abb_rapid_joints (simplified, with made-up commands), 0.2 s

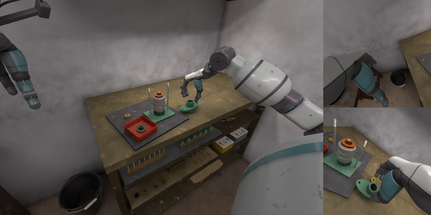R joints -4 64 63 113 70 -77 14, 524 -702 98, 2 0 -100, 97 -25 2, 55, tips 21 20 153, 34 95 154, 9 96 154. L joints 142 20 -80 103 70 -96 81, 721 -109 283, 0 0 -100, -100 0 0, 119, tips 22 14 152, 30 -130 154, 6 -130 154. Torso joints 277. Camera 234 -71 448, 52 -67 -53, -79 -61 0
T_ROB_R: MoveAbsJ [-4.4,64.5,63.0,113.0,69.7,-77.3,13.6], v10, fine, tool0;
T_ROB_R: g_MoveTo 55.0;
T_ROB_R: Set_thumb [21.1,20.2,152.9];
T_ROB_R: Set_index [33.9,95.4,154.4];
T_ROB_R: Set_middle [9.2,95.7,154.4];
T_ROB_L: MoveAbsJ [141.5,19.8,-80.2,103.2,70.5,-96.5,80.6], v10, fine, tool0;
T_ROB_L: g_MoveTo 119.0;
T_ROB_L: Set_thumb [21.5,13.6,151.9];
T_ROB_L: Set_index [29.9,-129.7,153.6];
T_ROB_L: Set_middle [5.8,-130.2,154.5];
Set_torso [276.8];

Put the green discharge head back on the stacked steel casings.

T_ROB_R: MoveAbsJ [-4.6,64.1,62.0,113.5,67.8,-76.6,15.8], v20, fine, tool0;
T_ROB_R: Set_thumb [21.2,20.1,153.1];
T_ROB_R: Set_middle [9.2,95.6,154.4];
